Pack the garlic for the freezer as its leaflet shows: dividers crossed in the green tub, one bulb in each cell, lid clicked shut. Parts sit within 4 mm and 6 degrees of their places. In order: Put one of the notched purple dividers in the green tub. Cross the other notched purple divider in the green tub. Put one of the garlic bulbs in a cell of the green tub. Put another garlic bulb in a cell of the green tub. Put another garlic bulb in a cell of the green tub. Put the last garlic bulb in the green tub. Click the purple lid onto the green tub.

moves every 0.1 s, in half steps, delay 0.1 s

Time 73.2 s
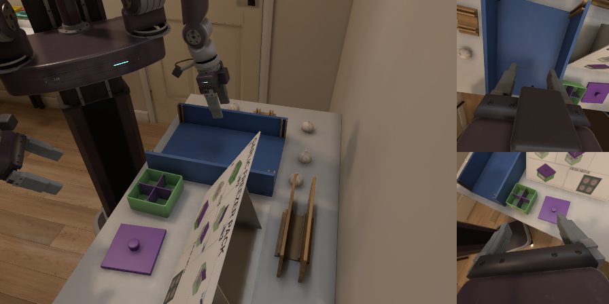C542 R409629376564573523530503405094e369521382 L498640450522597495473501404064e479515460

L520548631504480502500
L512554629502478501500
L508556627502478501500
L506558628502476501500
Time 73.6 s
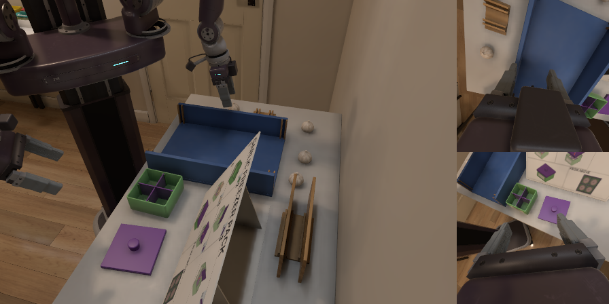C542 R409629375564573523530503405094e369521382 L503650476520598497485500401064e491524479

L504558627502474501500
L504558618502476501500
L505556603502482501500
L505554580502492501500
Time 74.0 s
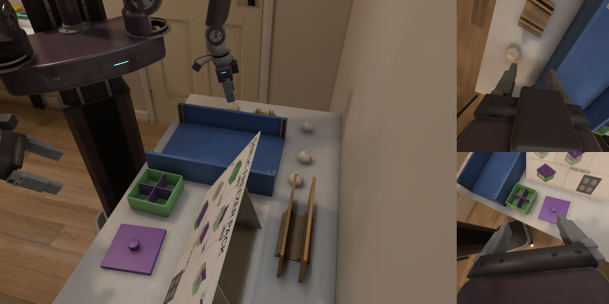C542 R409629376564573523530503405094e369521382 L505662501519598499502499400064e499536503

L505546549502504501500
L504534524502510501500
L502518510
hold
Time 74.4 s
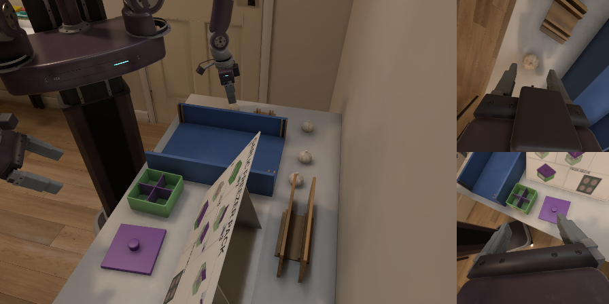C542 R409628376564573523530503405094e369521382 L506672513518598499501499400064e500546516

hold
hold
hold
L498498499
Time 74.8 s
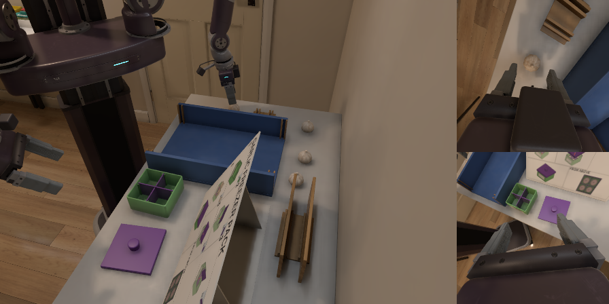C542 R409629376564573523530503405094e369521382 L506673513518598499501499400064e500547516

L496498498
hold
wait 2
L505516503
L509534504503500499500
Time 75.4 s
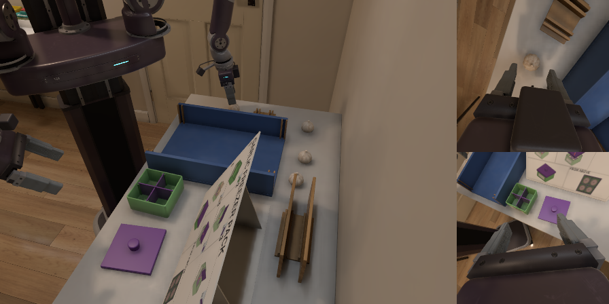C542 R409629376564573523530503405094e369521382 L506673513518598499501499400064e500547516

L510544503
L508542502500500500500
L508536502
L506528501
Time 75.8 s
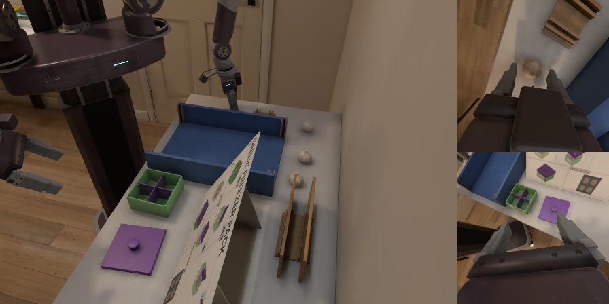C542 R409629376564573523530503405094e369521382 L508681513518598500500500400064e503555516

L502516501
hold
hold
hold
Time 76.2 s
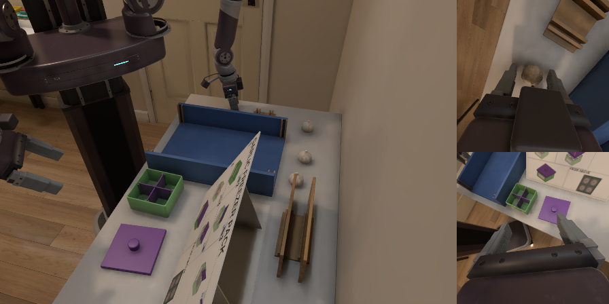C542 R409629376564573523530503405094e369521382 L509685514518598500501500400064e504559516

L498498499500500500470
hold
hold
hold
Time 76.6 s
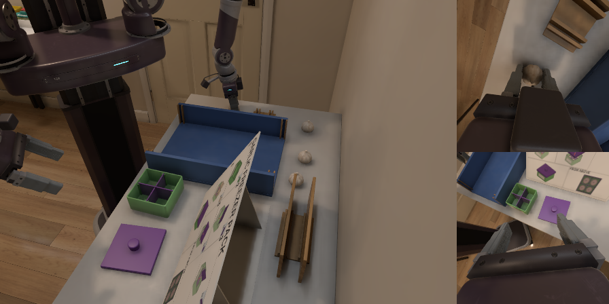C542 R409629376564573523530503405094e369521382 L509685513518598500501500400042e504559516

L497486501
L497464501
L499434497
L499408493500502500500
L496402467500514500500
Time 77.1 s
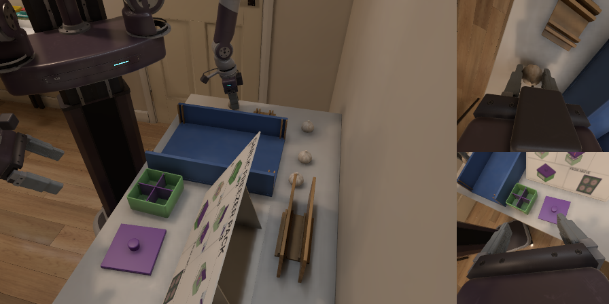C542 R409629376564573523530503405094e369521382 L509678513518598500501500400042e502552515

L491418424500532500500
L488440389500548500500
L488456371497556501500
L486466366497560501500
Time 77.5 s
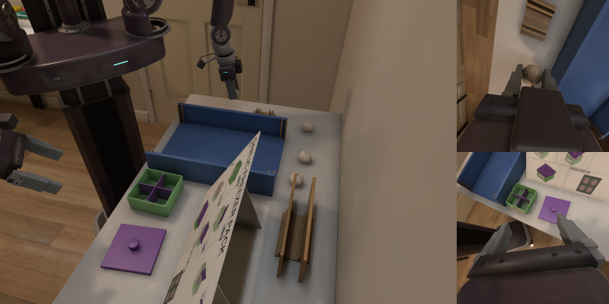C542 R409629376564573522530503405094e369521382 L508661500518598498481502402042e499535501

L486470366497562501500
L483470369496562500500
L478472369496560500500
L472476368497560501500
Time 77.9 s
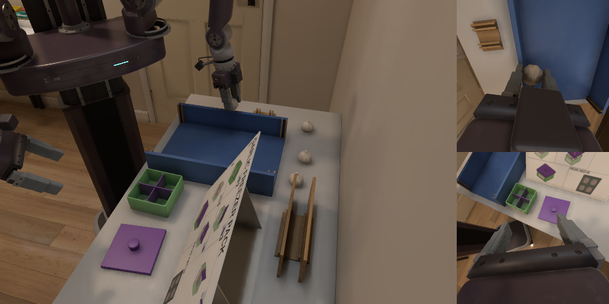C542 R409629375564573523530503405094e369521382 L505654472515598491442502419042e495528478

L465480369497558501500
L455486370496556503500
L444494374496554503500
L434502382497552501500
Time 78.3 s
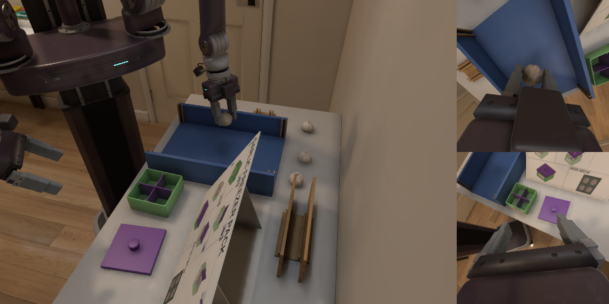C542 R409629375564573522530503405094e369521382 L498650445510598486414501449042e486524459

L424510388497550501500
L413518396497550501500
L404526405496548503500
L400532414496546503500
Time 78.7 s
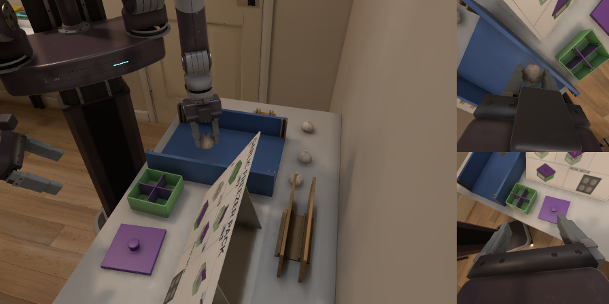C542 R409629375564573522530503405094e369521382 L484652421504599483402501483042e475527442

L398534418499542502500
L403534425499538502500
L413534437497532501500
L433534451497524501500
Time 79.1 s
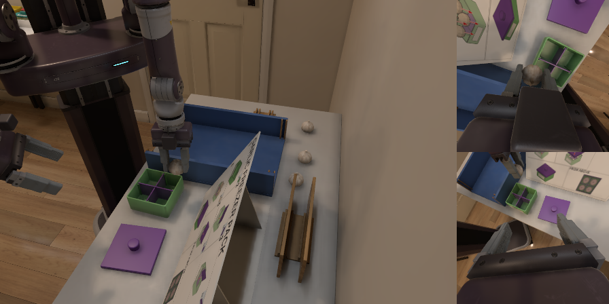C542 R409629375564573522530503405094e369520382 L463659404498599483401501513042e461534427

L457532470499516502500
L479524485499508502500
L491512496
hold
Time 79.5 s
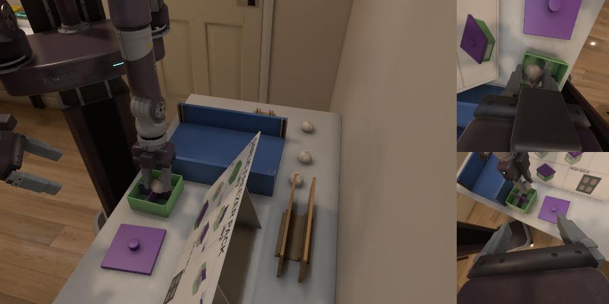C542 R409629375564573523530503405094e369520382 L453666396496599483403500525042e454541421

hold
L501498503
L501506503
L497520505497502501500
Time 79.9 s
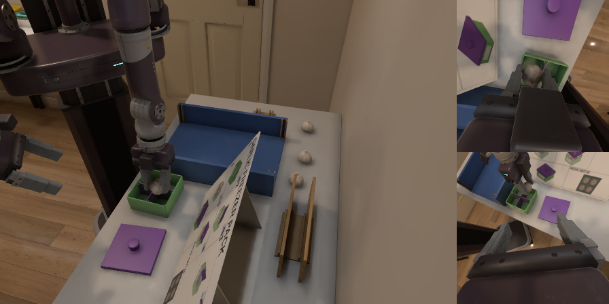C542 R409629375564573523530503405094e369521382 L453666396496598483403500525042e454541420

L496530507
L500530504
L501522503
L501510503
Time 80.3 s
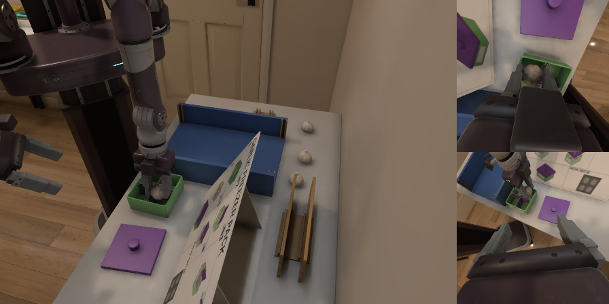C542 R409629375564573523530503405094e369521382 L453672396495598482403500526042e454547420

hold
hold
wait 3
L500498504
hold
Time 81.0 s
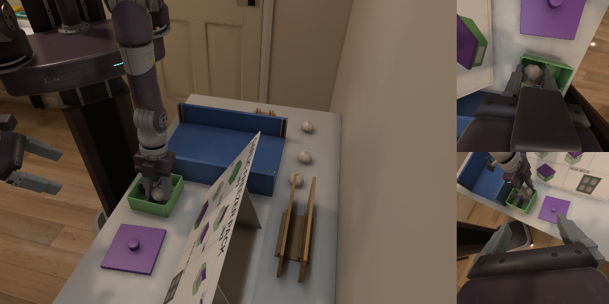C542 R409629375564573523530503405094e369521382 L453673396495598482403500526042e454548420

hold
hold
L501500503500500500522
hold
L501498503
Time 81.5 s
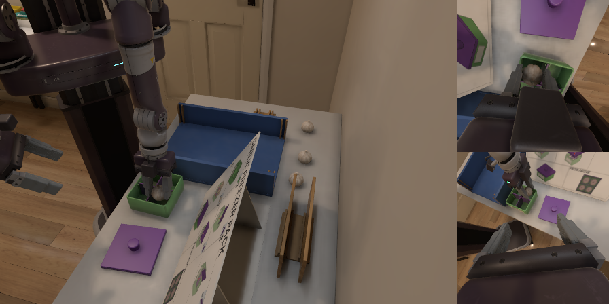C542 R409629375564573523530503405094e369521382 L453673397495598482403500526056e454548420

hold
L505484507
L513458511500498500500
L536438522500488500500
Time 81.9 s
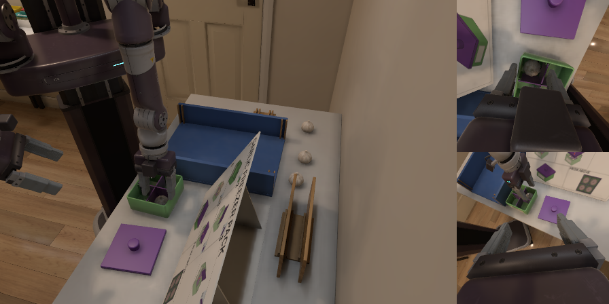C542 R409629375564573523530503405094e369521382 L453672397495598482403500526064e455547420

L570432544497472501500
L593434560497460501500
L603434567498454499500
L607434569498452499500
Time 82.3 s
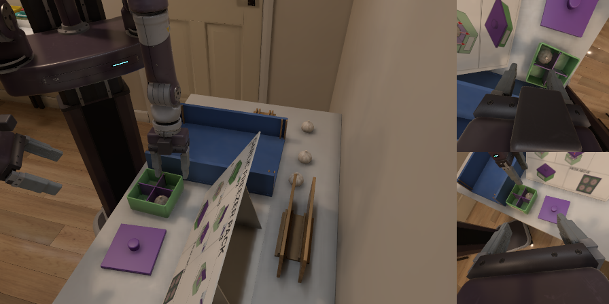C542 R409629375564573523530503405094e369521382 L466659404498598480400500509064e464534429

L607434569498450499500
L607438569499448497500
L608442570499448497500
L611452573499446497500
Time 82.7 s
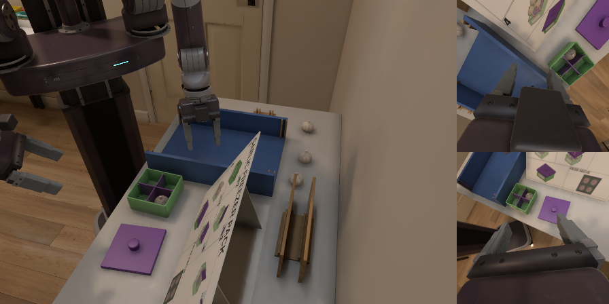C542 R409629375564573523530503405094e369521382 L487646418506597478404500474064e476521443

L616462578499444497500
L617474583499444497500
L618488586500446496500
L616504587500448496500
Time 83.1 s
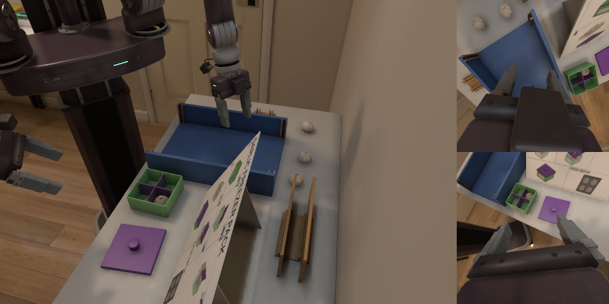C542 R409629375564573523530503405094e369521382 L510638433514597480421499439064e487515457

L613516587500448496500
L610530588500450496500
L604542587500454496500
L602550587500458496500
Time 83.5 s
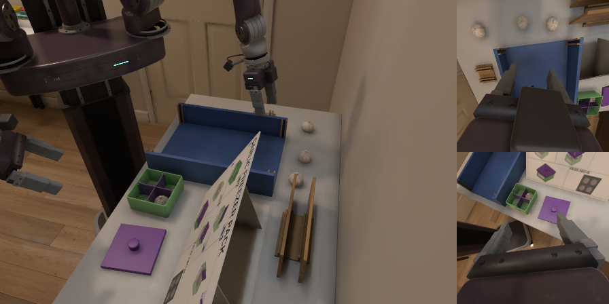C542 R409629376564573523530503405094e369521382 L532642451522597486448500415064e500520468

L598558587500462496500
L596562586500464496500
L596562586500466496500
L589560578500470496500
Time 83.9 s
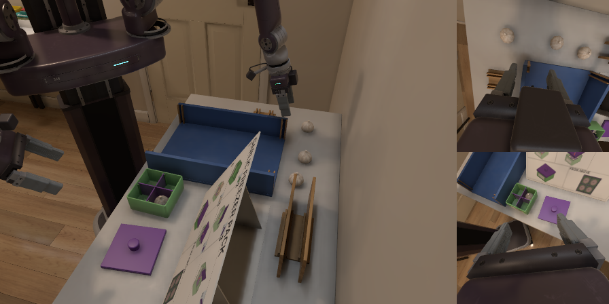C542 R409629376564573523530503405094e369521382 L552655467527596492473500404064e512535477

Re499500502 L577554565500476496500e549568536
Re499502502 L562548551500482496500e539562529
Re499500502 L546544534499488497500e524556519
L530532520501492498500
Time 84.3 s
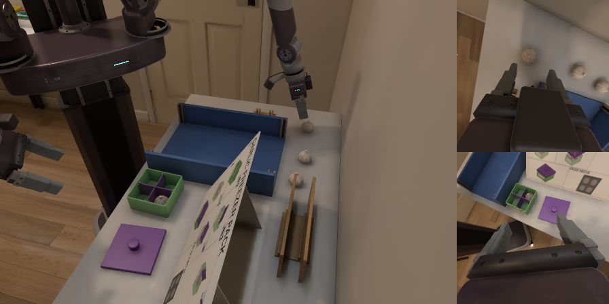C542 R409629376564573522530503405094e369521383 L567668480529596497491500400064e522549484

L515514510501496498500
hold
hold
hold
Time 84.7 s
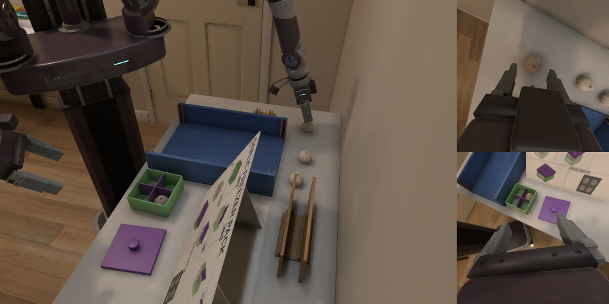C542 R409629376564573523530503405094e369521383 L571672482530595499494500400064e524554486

L504516500
L507534495499502497500
L509542496
L510540498
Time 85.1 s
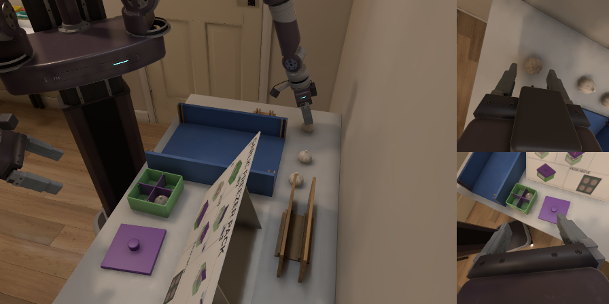C542 R409629376564573523530503405094e369521383 L572676482531595498494500400064e524558485

L512536499
L509528500
L506514501
hold
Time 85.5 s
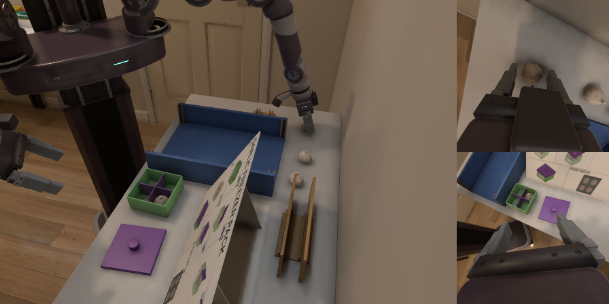C542 R409629376564573523530503405094e369521383 L574684481531595499494501400064e525567485

hold
hold
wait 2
L497496501
hold
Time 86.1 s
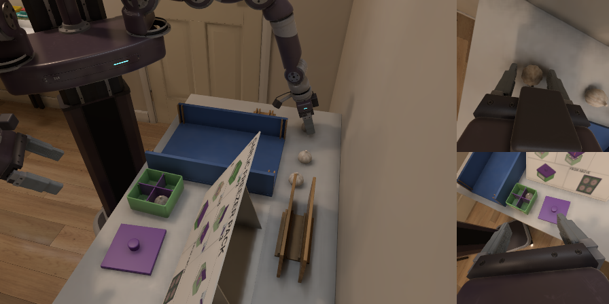C542 R409629376564573523530503405094e369521383 L575685481531595499494501400064e525568485

hold
hold
L497498501500500500470
hold
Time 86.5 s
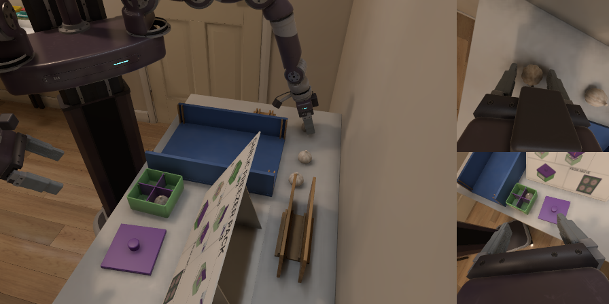C542 R409629376564573523530503405094e369521383 L574684481531595498494500400064e525568485

hold
hold
L500482500
L500460500501500498500
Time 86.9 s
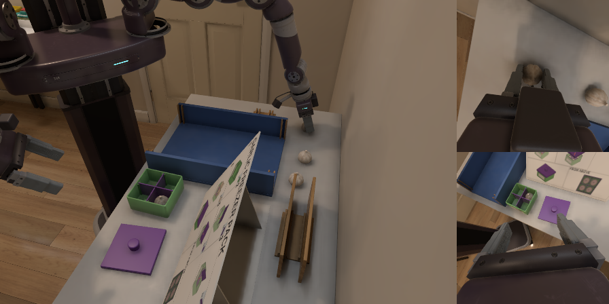C542 R409629376564573523530503405094e369521383 L574684481531595498494501400041e525568485

L495430497501502498500
L487404494501506498500
L464400473502514501500
L432416444501522503500
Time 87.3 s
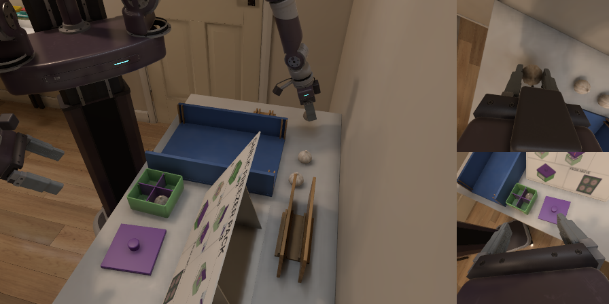C542 R409629376564573523530503405094e369521383 L574669481533594498490501400041e524555485

L407440422501528503500
L394458412500532500500
L389468409500534500500
L389470409501538503500
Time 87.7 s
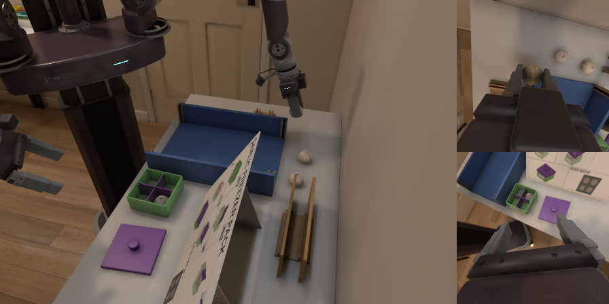C542 R409629376564573523530503405094e369521383 L556657465531595492470502404041e517538477

Re499500502 L389472409500540504500e464460433
L385476412499542502500
L384482415499546502500
L382488419499548502500
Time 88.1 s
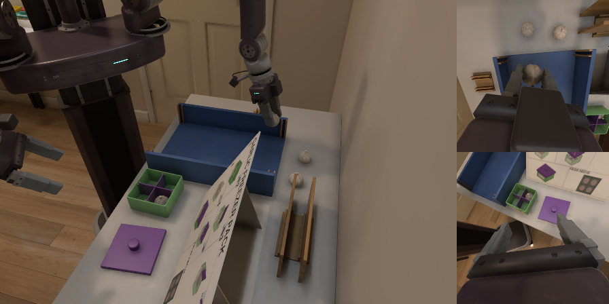C542 R409629376564573523530503405094e369521383 L533651447527595484445502417041e508528463

L378492422498550504500
L375498424498552504500
L373504428499554502500
L372510434499554502500
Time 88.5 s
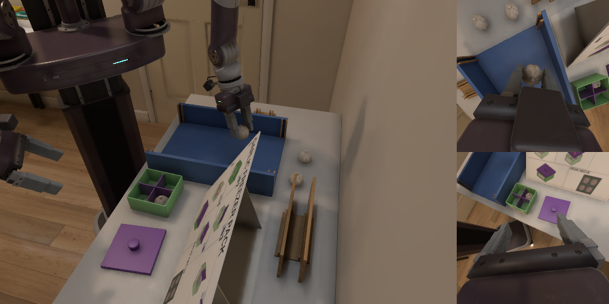C542 R409629375564573523530503405094e369521383 L508650430519595476419502441041e497526448

L369516439499556502500
L368520441498558504500
L368524446498558504500
L368526447498558504500
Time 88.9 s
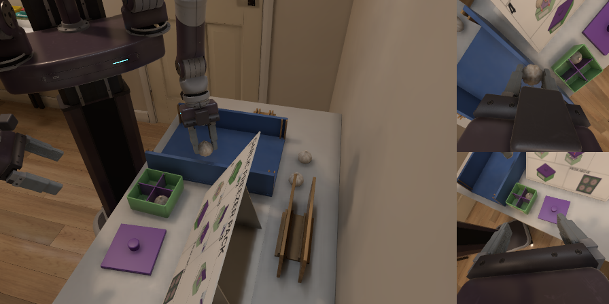C542 R409629375564573523530503405094e369521383 L482654417508595471403502477041e482529433

L368528452499558502500
L368528452499558502500
L375526456501552503500
L388526460501546503500
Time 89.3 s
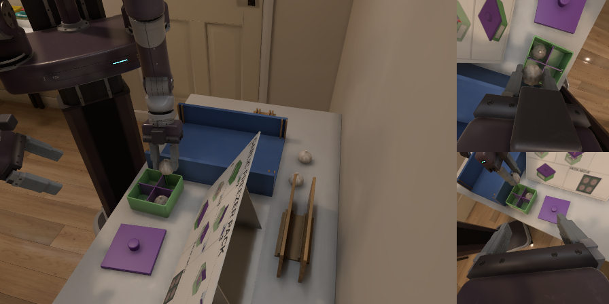C542 R409629375564573523530503405094e369521383 L455660407496596471402502518041e461535421

L414528471499536502500
L445530481499524502500
L472524493499514502500
L489512499
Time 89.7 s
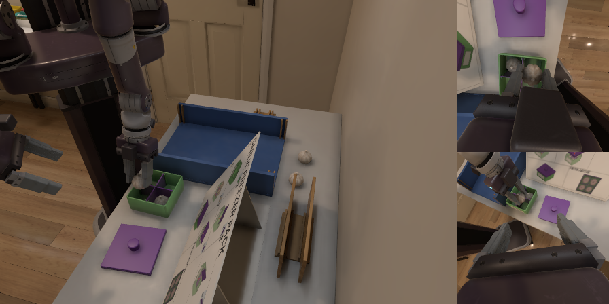C542 R408629375564573523530503405094e369521383 L440666401489596473408501539041e447541417

hold
hold
hold
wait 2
L503500504
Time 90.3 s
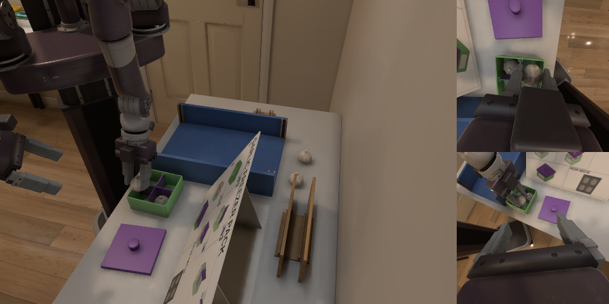C542 R409629375564573523530503405094e369521383 L439667400489595472408501540041e446542416

hold
hold
hold
Re499504506 L501510503499500502500
L502522505499498502500
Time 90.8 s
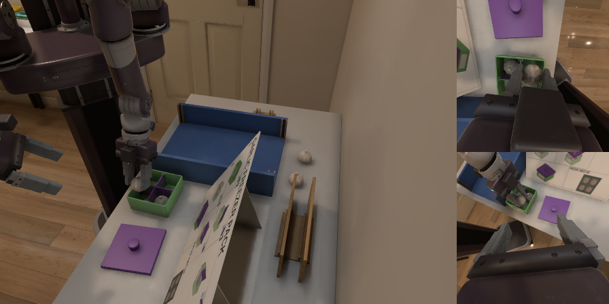C542 R409629375564573523530503405094e369521383 L439667401489595473408501540041e446543416

L502526505499498502500
L501522503
L501516503
hold
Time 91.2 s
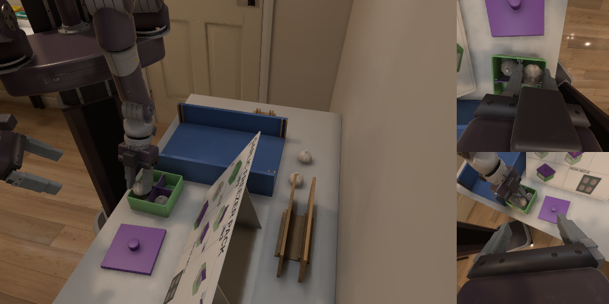C542 R409629375564573523530503405094e369521384 L439672401488595472408500539041e447548415

hold
hold
L501498503500500500523
hold
hold
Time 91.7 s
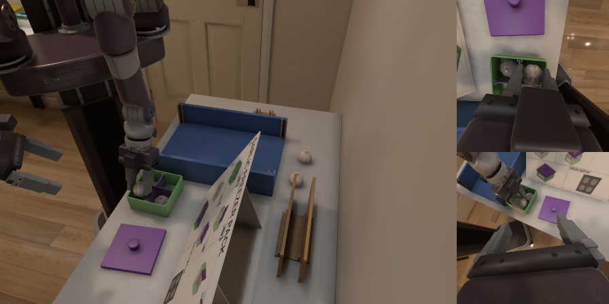C542 R409629375564573523530503405094e368521384 L439673401488595472408500539046e447549415

hold
L504484504
L513458506500496500500
L538436512497484501500
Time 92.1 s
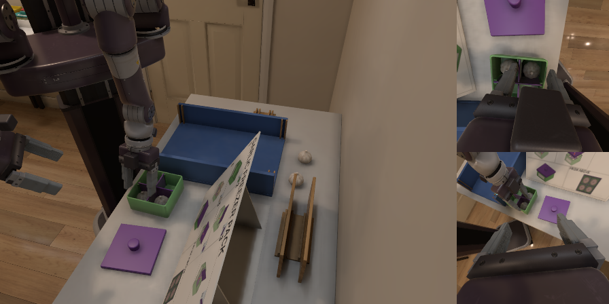C542 R409629375564573523530503405094e369521384 L439672401488595472408500539064e447548415

L575428524497464501500
L604426534497450501500
L615426539500442500500
L616426540500440500500
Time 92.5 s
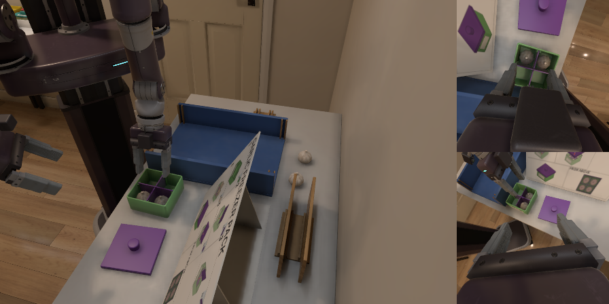C542 R409629375564573523530503405094e369521384 L453658405494595468402500518064e457534422

L616428540498438499500
L618434541499438497500
L624442544499436497500
L629456546499434497500
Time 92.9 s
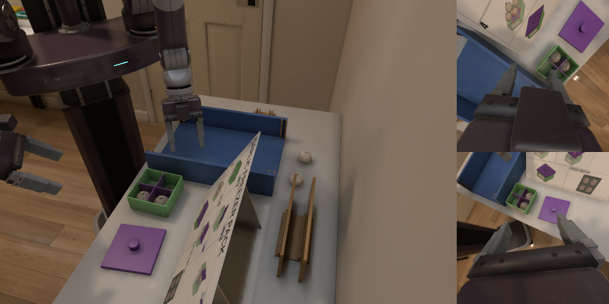C542 R409629375564573523530503405094e368521384 L477643413507594468403499475064e471519436

L632474548501434498500
L634492549503440499500
L634508549504450502500
L629526551505460503500
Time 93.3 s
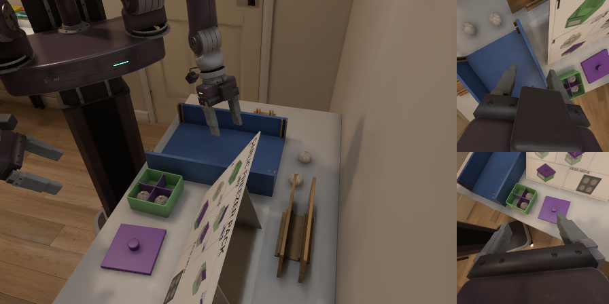C542 R409629375564573523530503405094e368521384 L504637422521594474424499435064e483515448

L624544548507466504500
L618556545506468505500
L614566545504472504500
L611570546503474504500
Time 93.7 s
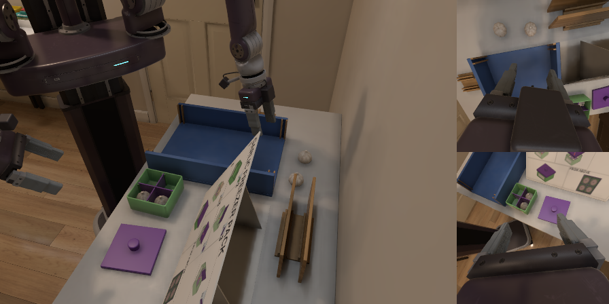C542 R409629375564573523530503405094e368521384 L530646431522596484443499418064e499525453

L611570546503476504500
L603570545501480503500
L590568538501484503500
L564560528501488503500
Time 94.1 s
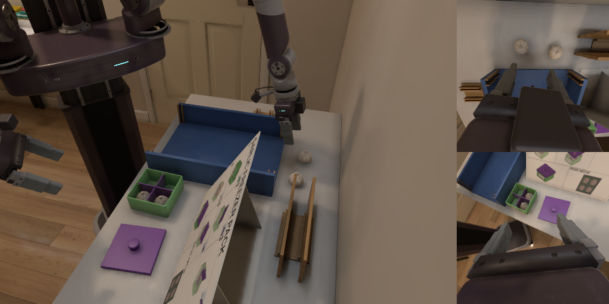C542 R409629375564573523530503405094e368521384 L552661439520597490457499410064e513542458

L541548516502494501500
L519532507503498499500
L505514503
hold
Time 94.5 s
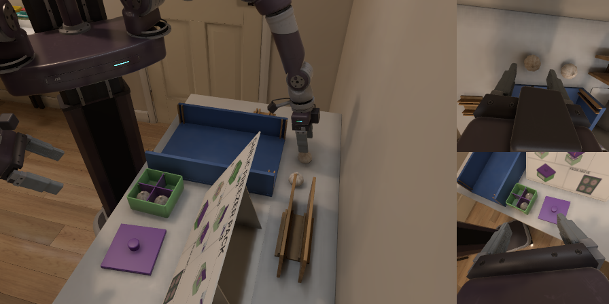C542 R409629376564573522530503405094e368521384 L562672443518598492462500407064e518556461

hold
hold
hold
hold
L498498499
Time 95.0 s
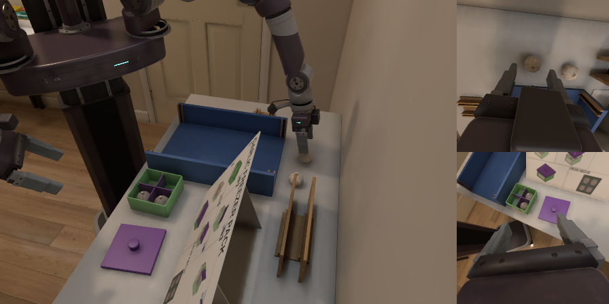C542 R409629376564573523530503405094e369521384 L562672443519598492462500407064e518556461

hold
hold
hold
L500516500
L503534499499500502500
